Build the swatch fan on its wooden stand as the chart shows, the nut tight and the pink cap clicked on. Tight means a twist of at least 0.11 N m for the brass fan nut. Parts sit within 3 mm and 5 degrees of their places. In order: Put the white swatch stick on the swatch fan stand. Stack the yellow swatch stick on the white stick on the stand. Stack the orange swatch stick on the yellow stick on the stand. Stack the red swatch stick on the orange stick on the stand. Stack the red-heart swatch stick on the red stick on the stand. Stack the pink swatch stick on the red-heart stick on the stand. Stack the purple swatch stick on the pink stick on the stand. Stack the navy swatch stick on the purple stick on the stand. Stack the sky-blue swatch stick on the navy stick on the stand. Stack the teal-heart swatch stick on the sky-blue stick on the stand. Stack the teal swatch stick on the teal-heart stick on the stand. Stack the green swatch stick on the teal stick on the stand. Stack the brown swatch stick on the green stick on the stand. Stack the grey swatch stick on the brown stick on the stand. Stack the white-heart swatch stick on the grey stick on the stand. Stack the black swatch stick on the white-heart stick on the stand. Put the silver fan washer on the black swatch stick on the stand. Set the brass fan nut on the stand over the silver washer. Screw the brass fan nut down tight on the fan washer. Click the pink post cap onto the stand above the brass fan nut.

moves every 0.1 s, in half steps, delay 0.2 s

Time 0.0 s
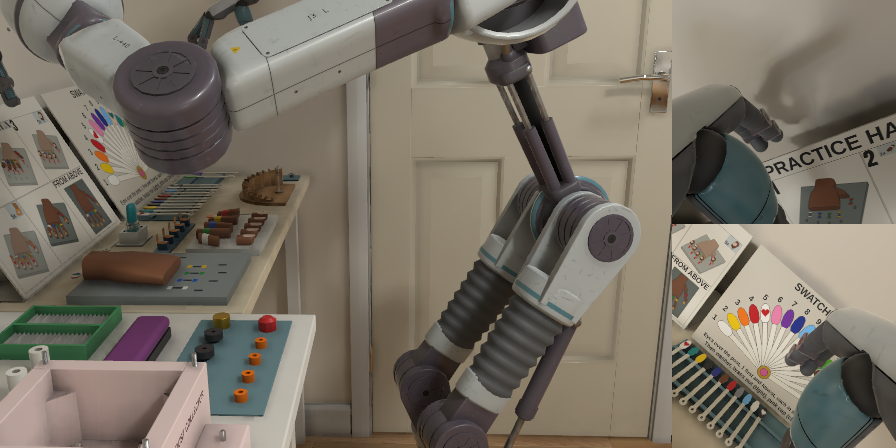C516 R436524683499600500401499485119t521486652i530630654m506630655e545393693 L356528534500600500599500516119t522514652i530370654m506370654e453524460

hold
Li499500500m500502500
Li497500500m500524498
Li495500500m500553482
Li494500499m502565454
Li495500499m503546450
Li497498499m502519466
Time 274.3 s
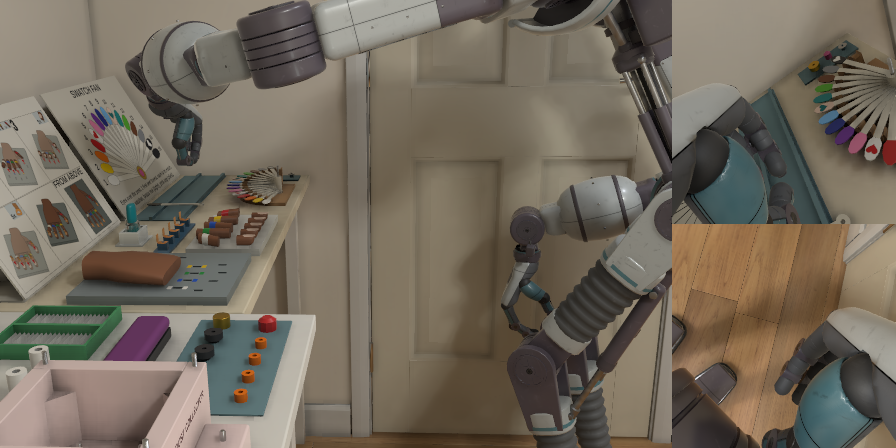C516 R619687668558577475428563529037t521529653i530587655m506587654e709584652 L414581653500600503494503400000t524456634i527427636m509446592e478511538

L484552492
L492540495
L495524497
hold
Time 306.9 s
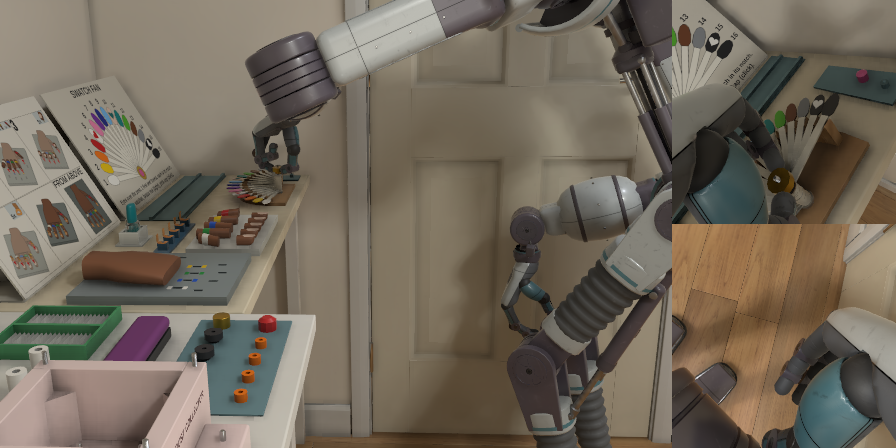C516 R619687668558577475428563529037t521529653i530587655m506587654e709584652 L461590673499600501583501444013t524466634i526421635m509445581e481524542

Lt501499499m500500507
Lm500500506
Lt500499500
L495500490499500497500t500499500
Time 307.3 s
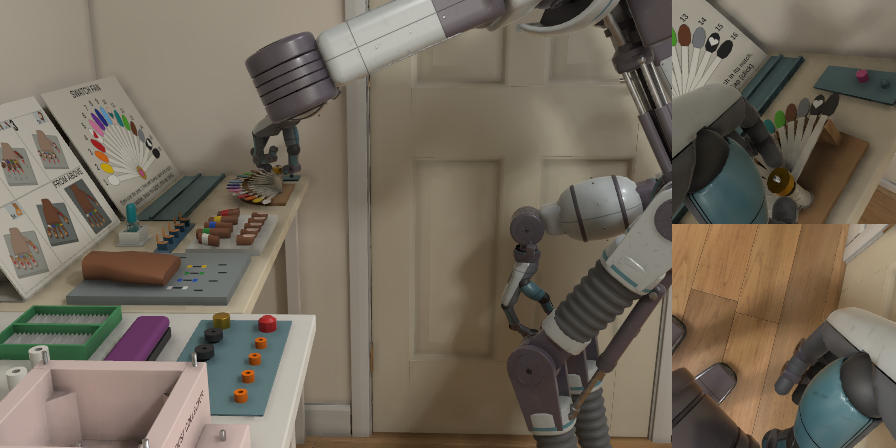C516 R619687668558577475428563529037t521529653i530587655m506587654e709584652 L461590673499600501583501444019t524470634i525415635m509446588e481523542

L483500472e502482475
L490500460
L520500463
L533502479m500500501
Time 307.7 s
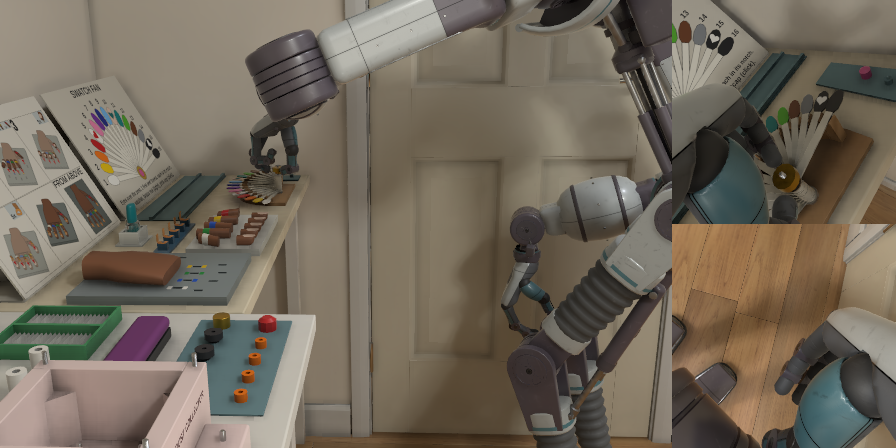C516 R619687668558577475428563529037t521529653i530587655m506587654e709584652 L460590671500600500583500444018t524469633i525415635m509446592e481522539

L519500503
L504500519498500499500
L500502526
L505502529
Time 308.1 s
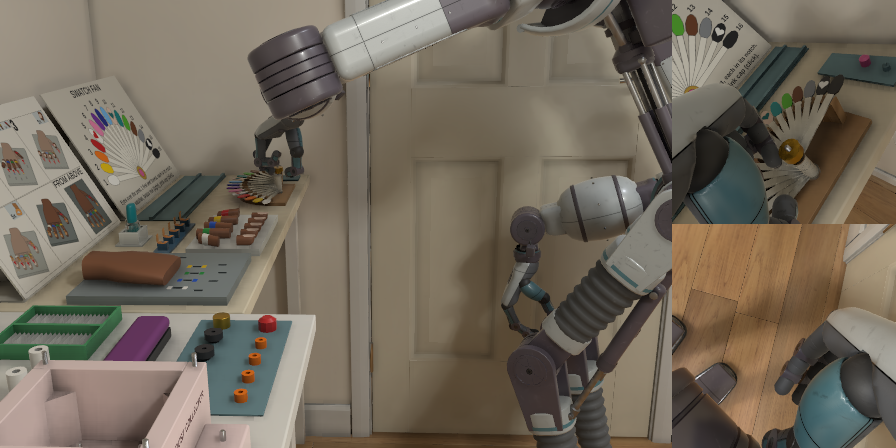C516 R619687667558577475428563529037t521529653i530587655m506587654e709584652 L464590666500600501583500444017t524468633i525415635m509446593e482521535

L513500528
L522500521i501503499
L528500516e496502517
L528500509i501506498
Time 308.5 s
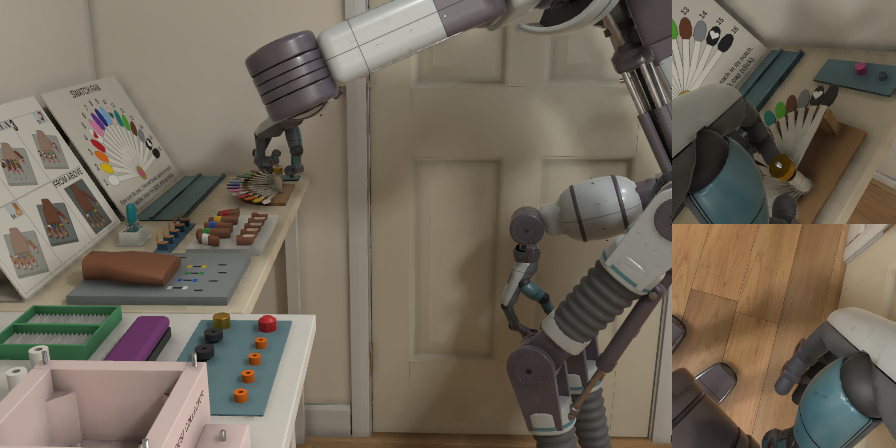C516 R619687667558577475428563529037t521529653i530587655m506587654e709584652 L464590671501600500583500444019t524468633i525412636m509446593e481523540

L526500507i501508498
L500502519
L454500542i500505498
L441500540i499500500
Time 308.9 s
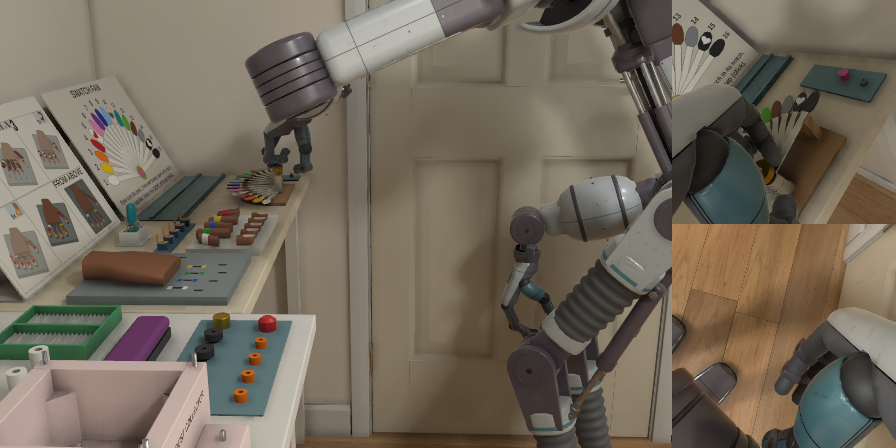C516 R619687668558577475428563529037t521529653i530587655m506587654e709584652 L469590674501600500583499444018t524468633i526414635m509446593e480524543

L465500513i500497501
L491500485e500490486
L500498471
L495500471t497500500
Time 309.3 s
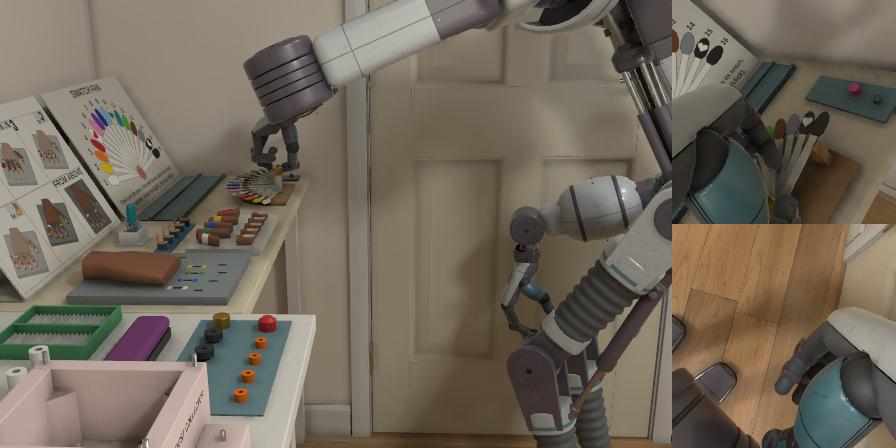C516 R619687668558577475428563529037t521529653i530587655m506587654e709584652 L460591680501600499583499444017t525469633i526417635m509446593e479525548

L489502473
L480502480t496499499i499500500
L474500485t496498499
L472500491
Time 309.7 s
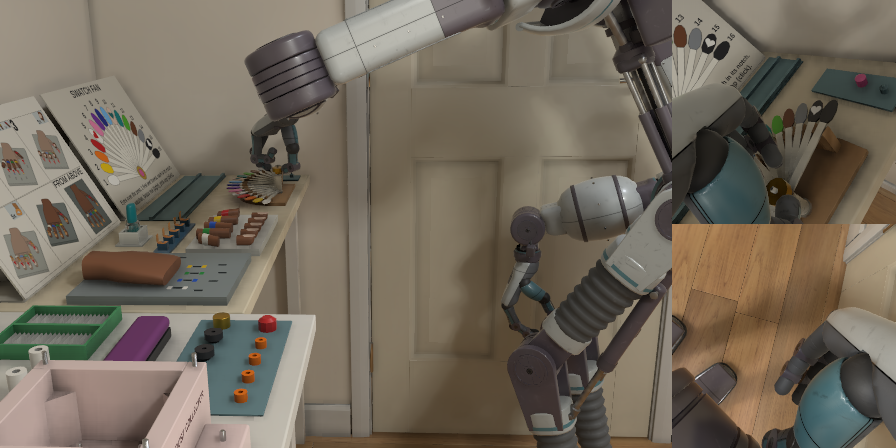C516 R619687667558577475428563529037t521529653i530587655m506587654e709584652 L460590675500600500583500444019t526470634i526416635m509446593e480523544

L474500493
L501500479t500497498
L547500457t501499499e511490457
L561500458t502500500
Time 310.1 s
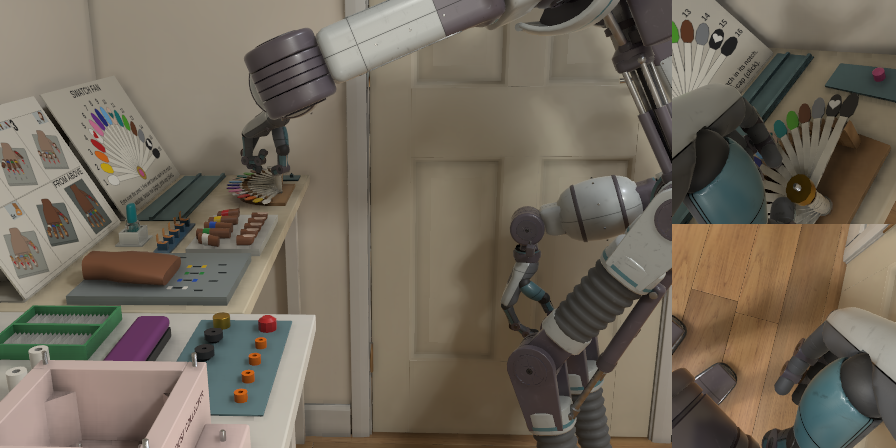C516 R619687667558577475428563529037t521529653i530587655m506587654e709584652 L455590672500600500583500444018t522469633i525416635m509446593e480522541

L536498488
L511500517t501501501
L499504528
L504502531
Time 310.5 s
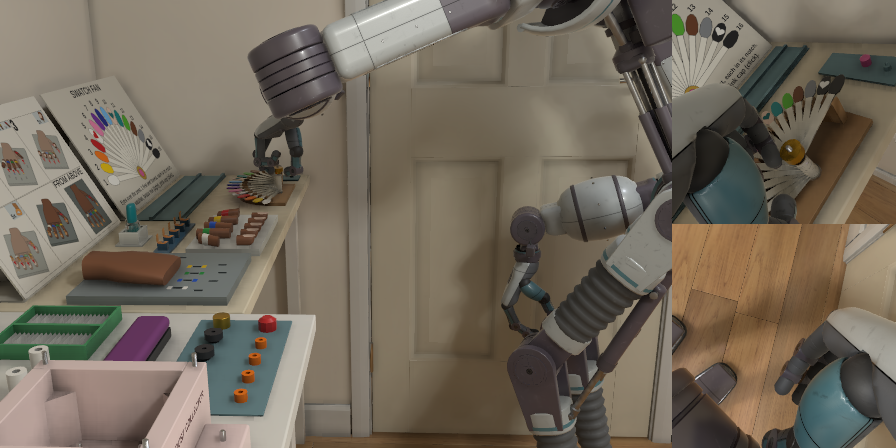C516 R619687667558577475428563529037t521529653i530587655m506587654e709584652 L464590666500600501583500444017t524468633i525415635m509446593e482521535

L515500529i500501500
L522500521
L526500515i501504499
L527500510i501506498
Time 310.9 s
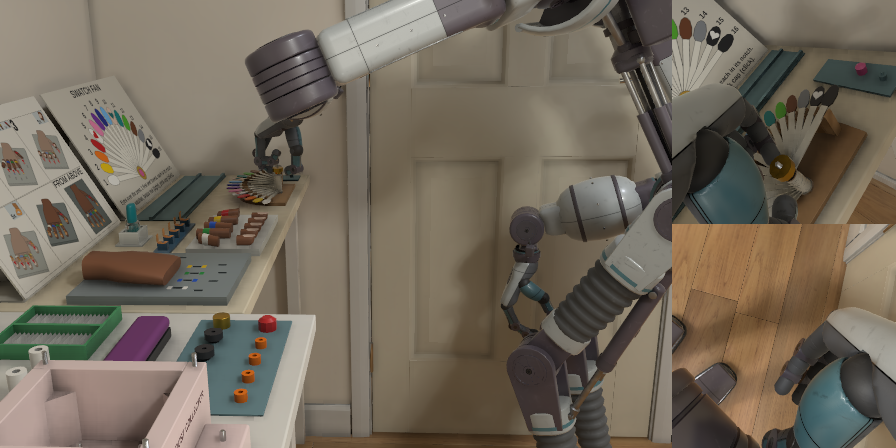C516 R619687668558577475428563529037t521529653i530587655m506587654e709584652 L464590671501600500583499444019t524468633i525412636m509446593e481523540

L526502507i501508498
L501502520i501508498e493500522
L456500543i501506498e487496542
L441500540i500500499
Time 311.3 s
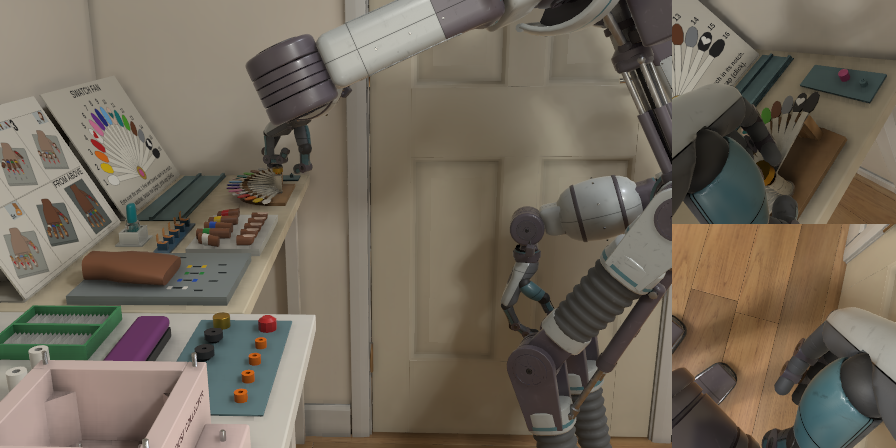C516 R619687668558577475428563529037t521529653i530587655m506587654e709584652 L469590674501600500583499444019t524469633i525414636m509446593e481525543

L464502512i499497501
L489502483
L500496471
L496500469i500499500
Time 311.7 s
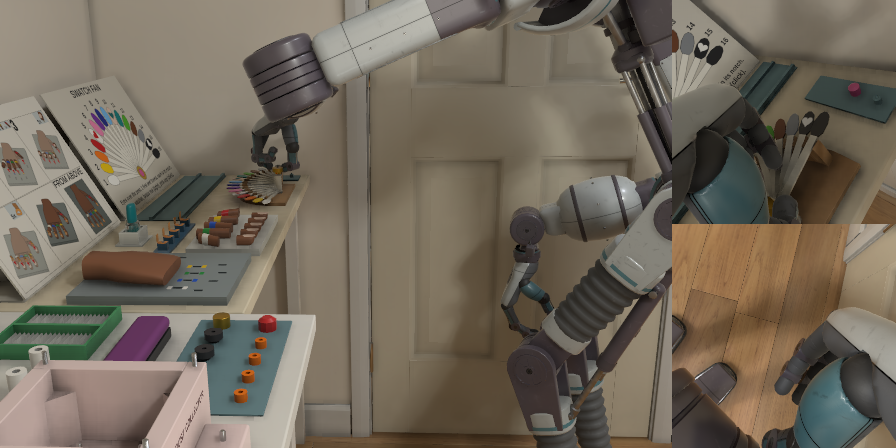C516 R619687668558577475428563529037t521529653i530587655m506587654e709584652 L460591680501600499583499444017t525469634i526417634m509446593e479524549

L489500473t497499499
L480502480t496498499
L474500488
L472500491t497497498
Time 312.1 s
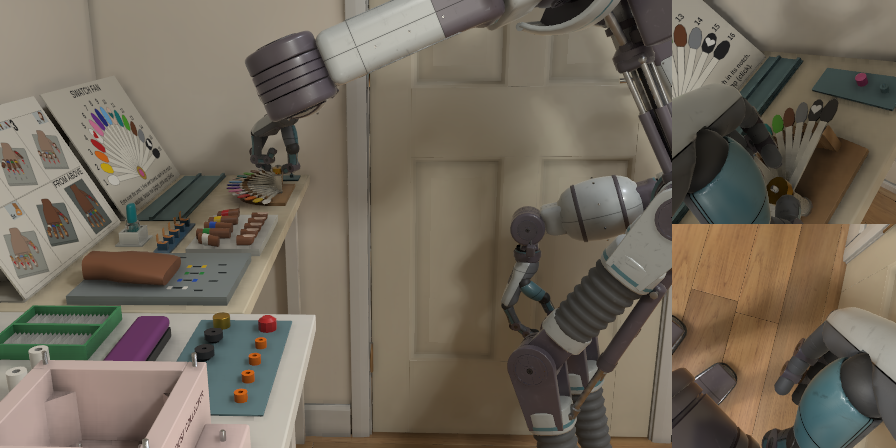C516 R619687667558577475428563529037t521529653i530587655m506587654e709584652 L460590675500600500583500444019t526470634i525415635m509446593e480523543

L474500493
L501500479
L547498457t501499500e510488459
L561498458t502501501
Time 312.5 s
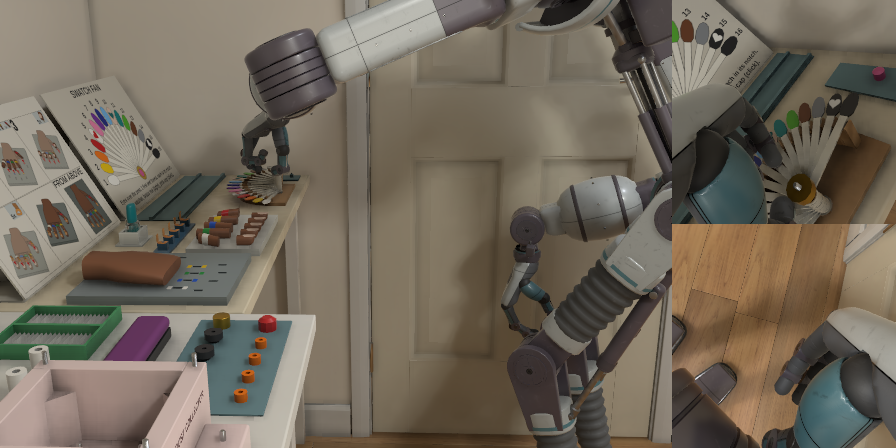C516 R619687667558577475428563529037t521529653i530587655m506587654e709584652 L455591672500600500583500444017t522468633i525415635m509446593e480522541

L535498490
L511502517
L499504528
L504502531
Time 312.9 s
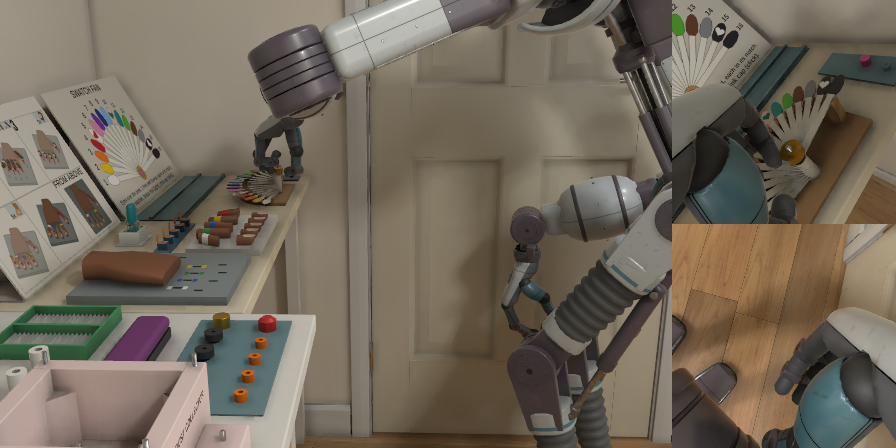C516 R619687667558577475428563529037t521529653i530587655m506587654e709584652 L464590666500600501583500444017t524468633i525415635m509446593e482521535

L513500528
L522500521i500503500
L526500515
L527500510i501506498
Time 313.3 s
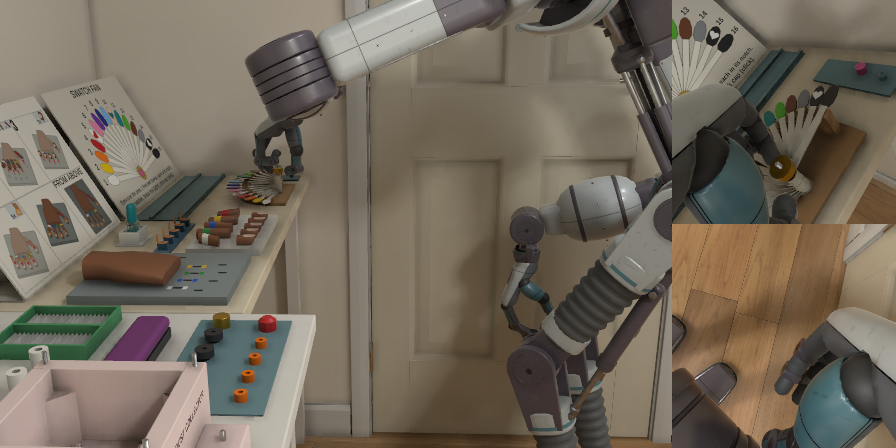C516 R619687668558577475428563529037t521529653i530587655m506587654e709584652 L464590671501600500583499444019t524468633i525412636m509446593e481523540

L526502507i501508498
L501502520i501508497e493500522
L456500543i501506498e487498542
L441500540i500501500e489498536
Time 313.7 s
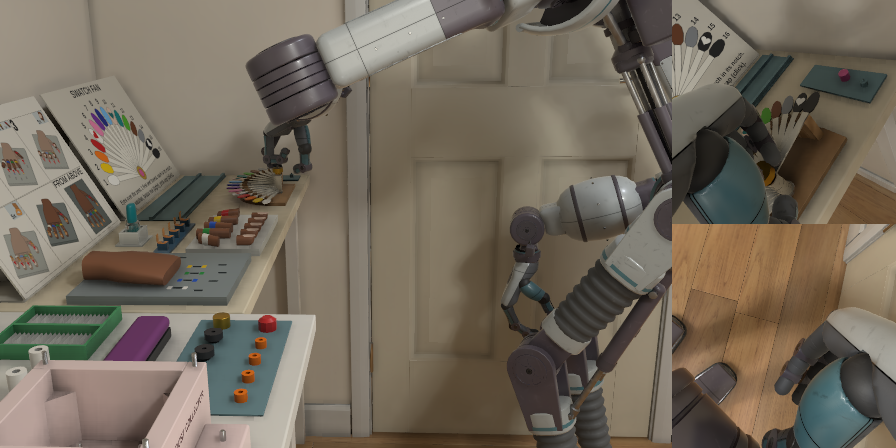C516 R619687668558577475428563529037t521529653i530587655m506587654e709584652 L469590674501600500583499444018t524469633i525414636m509446593e481525543

L464502512i500497501
L489500483
L501496472
L498500470t497500500
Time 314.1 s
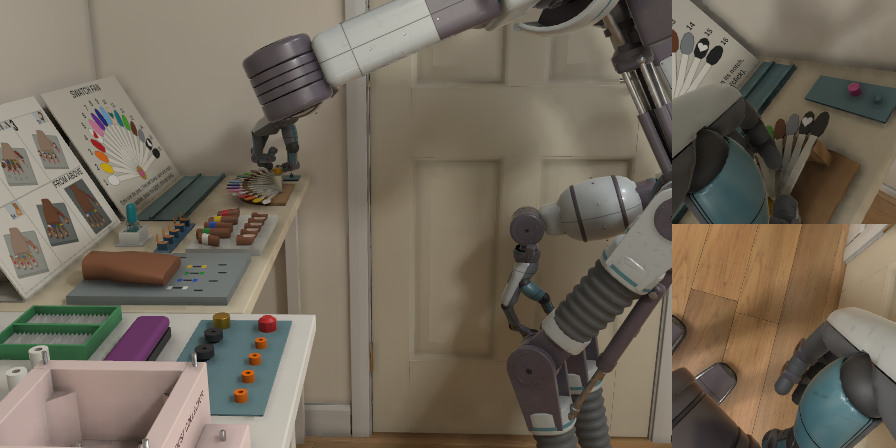C516 R619687668558577475428563529037t521529653i530587655m506587654e709584652 L460591680501600499583499444017t526469633i526417635m509446593e479524548

L489500473i499499500
L480502480t496499499
L474502485t496498499
L472500491
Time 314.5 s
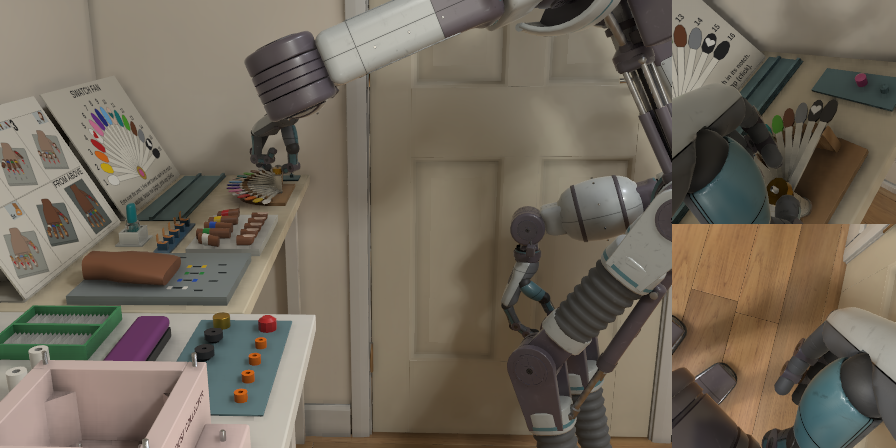C516 R619687667558577475428563529037t521529653i530587655m506587654e709584652 L460590675500600500583500444019t526470634i526416635m509446593e480523543

L474500493t499497498
L501500479
L547500457t501499499e511488457
L560498456t502501501
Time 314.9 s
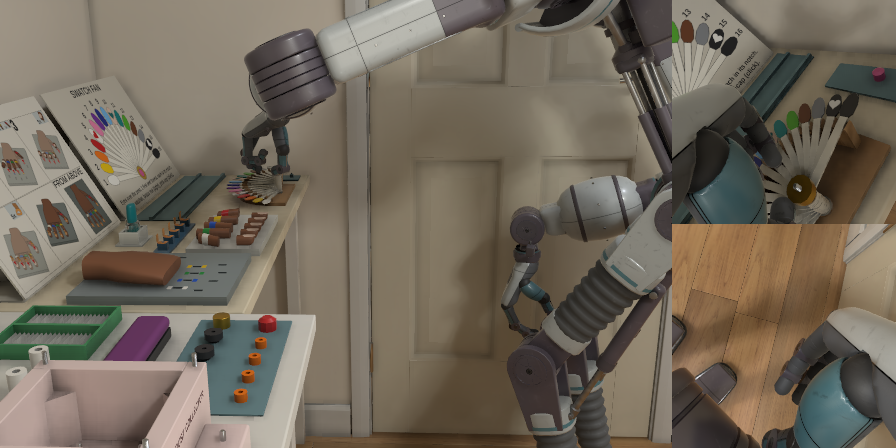C516 R619687667558577475428563529037t521529653i530587655m506587654e709584652 L455590672500600500583500444018t522469633i525415635m509446593e480522541

L534496474
hold
hold
hold
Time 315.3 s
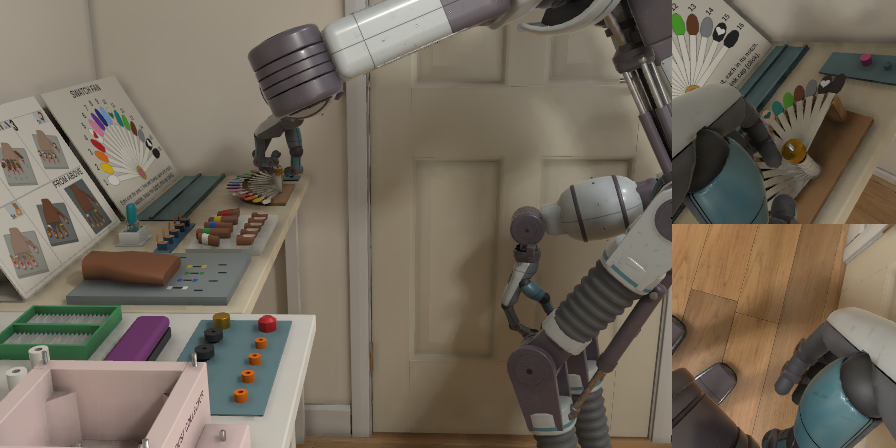C516 R619687667558577475428563529037t521529653i530587655m506587654e709584652 L464590665500600500583500444017t524468633i525415635m509446593e482521534

hold
hold
L501500498
hold
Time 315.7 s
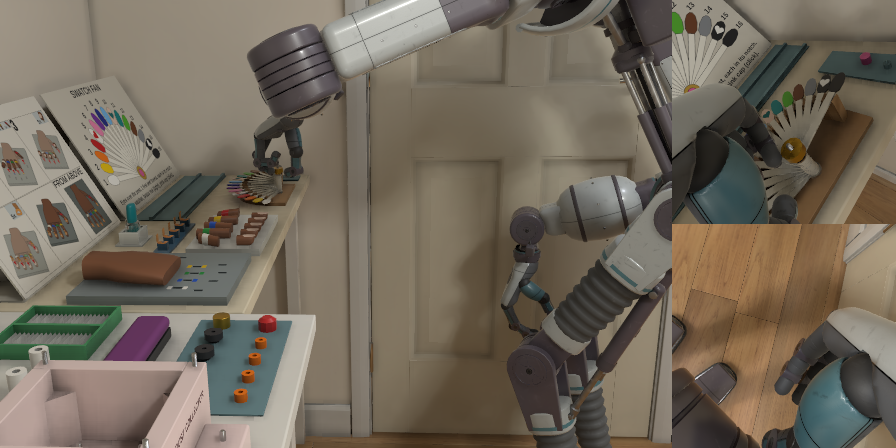C516 R619687668558577475428563529037t521529653i530587655m506587654e709584652 L464590665501600500583500444017t524468633i525415635m509446593e482521534

hold
hold
L502500508
L502500518
L501500524
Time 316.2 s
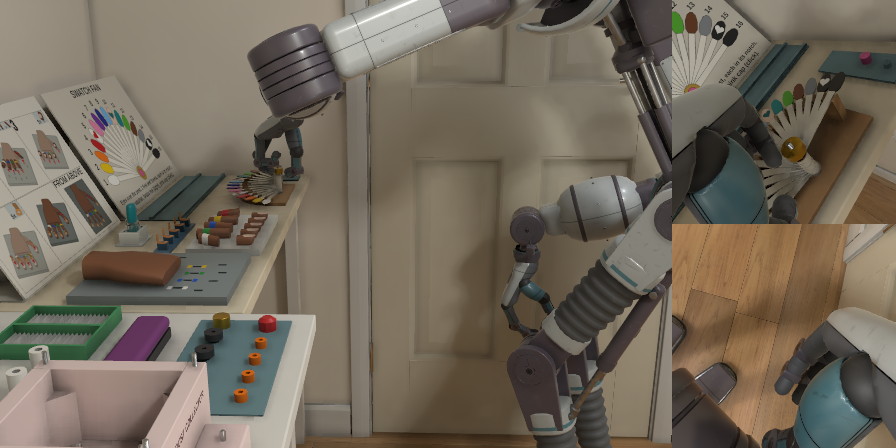C516 R619687668558577475428563529037t521529653i530587655m506587654e709584652 L464590665501600500583500444017t524468633i525415635m509446593e482520534

L503500528
L509500530i500501500
L517500525i500503500
L526500519
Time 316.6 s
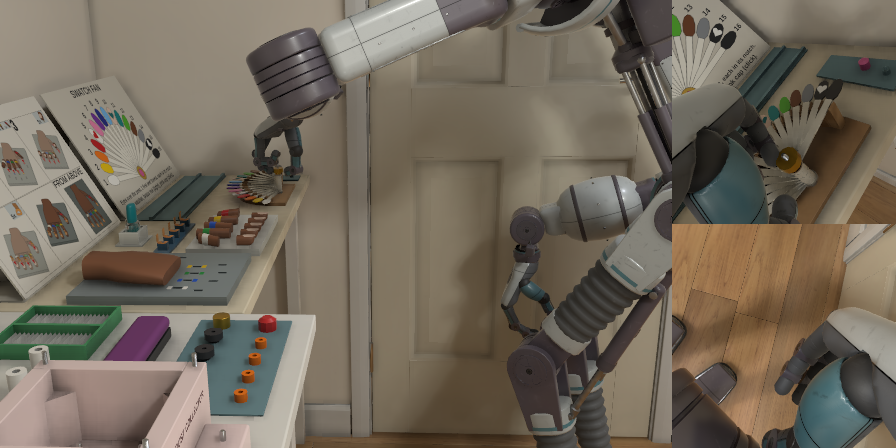C516 R619687667558577475428563529037t521529653i530587655m506587654e709584652 L463590668501600500583499444019t524468633i525413635m509446593e481522538

L530500512i501506499
L528500509i501508498
L520500510i501509497
L479500529i501507497e490498530
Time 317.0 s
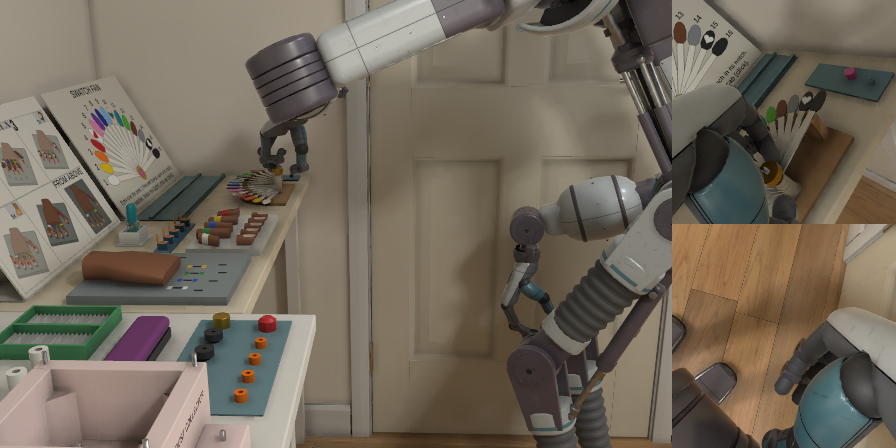C516 R619687668558577475428563529037t521529653i530587655m506587654e709584652 L467590673501600500583499444020t524469633i525410637m509446593e481524542

L440500544e486494543
L448500528i500498501
L481502497i499497502
L496498476i500497501
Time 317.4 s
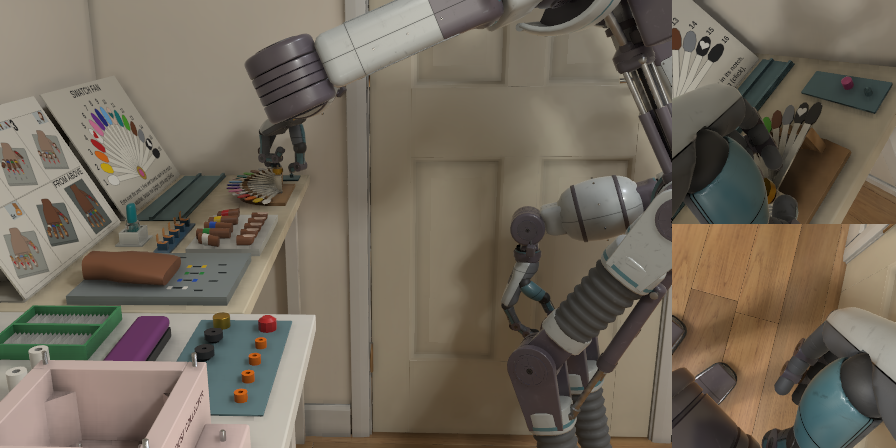C516 R619687667558577475428563529037t521529653i530587655m506587654e709584652 L463590679500600500583500444016t524468633i526419634m509446593e479524548

L498498470i500498500
L492500471t497500500i500499500
L485502476t496499499
L478502483
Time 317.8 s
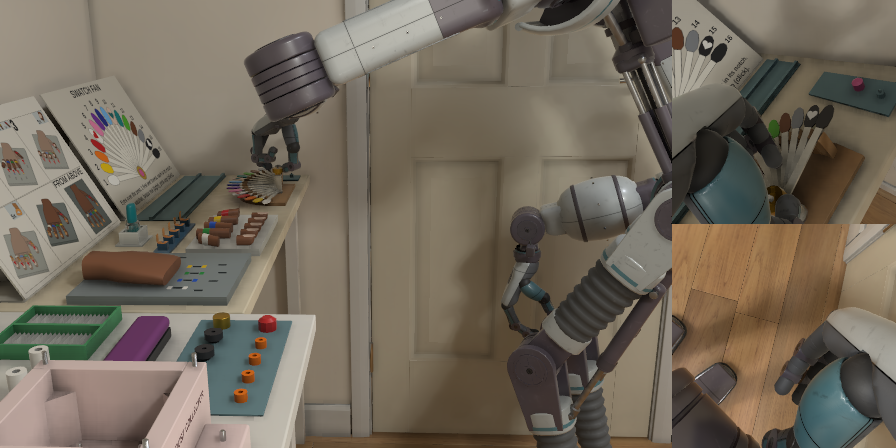C516 R619687667558577475428563529037t521529653i530587655m506587654e709584652 L461590677500600500583499444018t527469634i526416635m509446593e480524545

L473500490t497498499
L474498493t498498499
L483498489
L524500468t501498499e506490468
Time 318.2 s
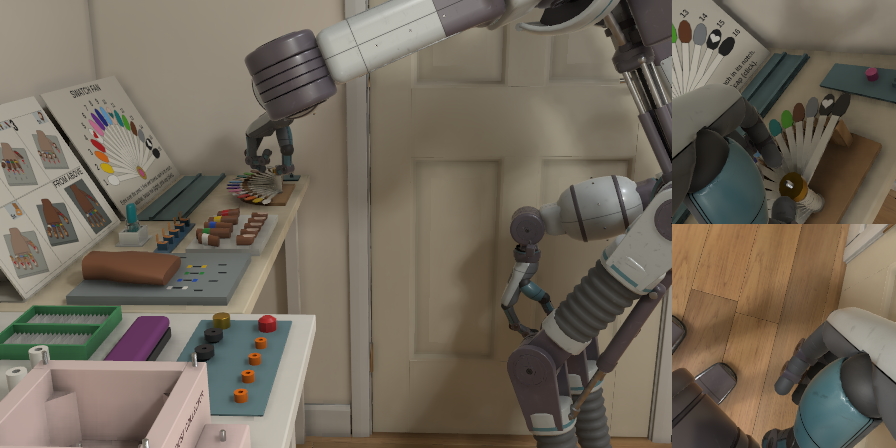C516 R619687667558577475428563529037t521529653i530587655m506587654e709584652 L457590672500600500583500444018t523469634i526415635m509446593e480522541

L561500451t502500500e513490454
L552498472
L523498505
L502504525
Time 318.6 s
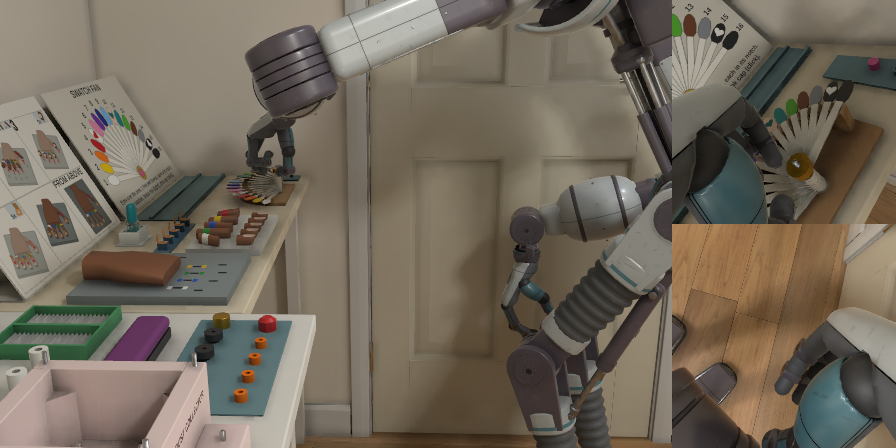C516 R619687668558577475428563529037t521529653i530587655m506587654e709584652 L461590666500600500583500444017t523467633i526415635m509446593e482521535

L499504531
L509502530
L518500524
L526500519
